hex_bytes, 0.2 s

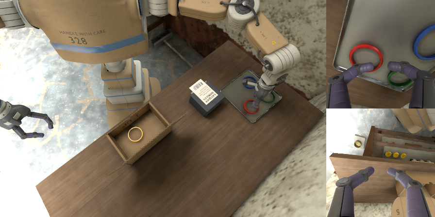R -482 614 153, 28 94 -18, 68 -6 73, 26, tips 0 -21 146, 0 21 147. L 417 741 326, 13 99 -5, 35 0 94, 25, tips 0 21 130, 0 -21 131. Base. Camera 1585, -3 93 36, 100 3 0

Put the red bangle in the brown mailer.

800800800800800800C9F80080080080080080081580C8B4800800800E118007E08008008217FF800800800
